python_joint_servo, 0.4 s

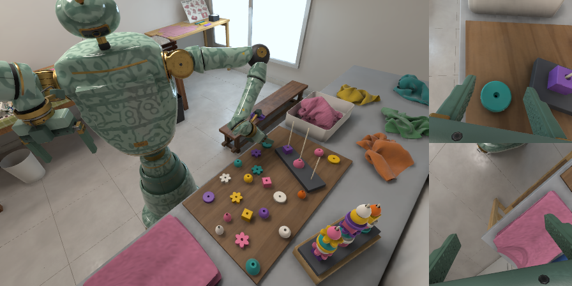R joints 126 32 -97 110 -99 110 -139, 398 -106 370, 0 0 -100, 0 100 0, 110. L joints 24 91 -69 125 72 -114 16, 201 568 69, -18 72 -67, 97 24 0, 63. Torso joints 347. Base. Camera 867 227 733, -72 10 -68, 22 97 -9
right.servo_j([2.205, 0.550, -1.689, 1.913, -1.719, 1.919, -2.425])
right.gripper.move(0.110)
left.servo_j([0.425, 1.587, -1.202, 2.175, 1.258, -1.989, 0.275])
left.gripper.move(0.063)
torso.move(0.347)
base.move(0.000, 0.000, 0.000)

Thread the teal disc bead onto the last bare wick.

left.servo_j([0.387, 1.508, -1.229, 2.064, 1.160, -1.911, 0.249])
